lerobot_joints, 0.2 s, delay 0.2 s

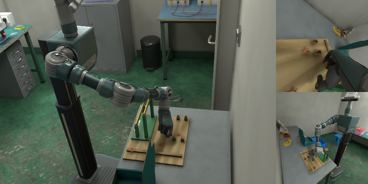R joints 70 0 -113 65 57 -97 118, 511 5 815, -26 -22 -94, 66 -75 -1, 29, tips 16 17 107, 16 77 107, 6 43 74, -10 41 66, -21 39 59. Torso joints 783. Base. Camera 956 -1072 1938, -38 72 -58, 91 40 -10
{"j1.pos": 69.9, "j2.pos": -0.4, "j3.pos": -112.7, "j4.pos": 65.4, "j5.pos": 57.3, "j6.pos": -97.1, "j7.pos": 118.4, "grip.pos": 30, "thumb_x.pos": 15.6, "thumb_y.pos": 16.6, "thumb_z.pos": 107.0, "index_x.pos": 16.1, "index_y.pos": 77.0, "index_z.pos": 107.5, "middle_x.pos": 6.1, "middle_y.pos": 43.5, "middle_z.pos": 73.9, "ring_x.pos": -9.9, "ring_y.pos": 40.8, "ring_z.pos": 66.3, "little_x.pos": -21.2, "little_y.pos": 39.5, "little_z.pos": 59.2, "t1.pos": 783.2, "forward.pos": 0.0, "left.pos": 0.0, "turn_left.pos": 0.0}

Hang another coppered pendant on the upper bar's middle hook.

{"j1.pos": 77.1, "j2.pos": 4.0, "j3.pos": -114.1, "j4.pos": 75.8, "j5.pos": 51.9, "j6.pos": -87.2, "j7.pos": 105.3, "grip.pos": 30, "thumb_x.pos": 15.6, "thumb_y.pos": 16.1, "thumb_z.pos": 107.1, "index_x.pos": 16.1, "index_y.pos": 76.8, "index_z.pos": 107.4, "middle_x.pos": 6.1, "middle_y.pos": 43.5, "middle_z.pos": 73.9, "ring_x.pos": -10.0, "ring_y.pos": 40.8, "ring_z.pos": 65.8, "little_x.pos": -20.9, "little_y.pos": 39.5, "little_z.pos": 59.2, "t1.pos": 782.6, "forward.pos": 0.0, "left.pos": 0.0, "turn_left.pos": 0.0}
